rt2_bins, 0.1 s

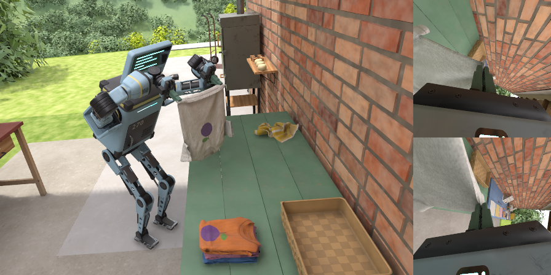R 551 -134 1230, 86 -19 -47, 46 -10 88, 3. L 608 147 1233, 86 -18 -47, 46 -10 88, 3. Base. Camera 1494 -1178 1717, -54 71 -45, 82 57 -9

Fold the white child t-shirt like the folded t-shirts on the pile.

0 128 128 128 128 128 128 255 128 128 128 128 128 128 255 128 128 128
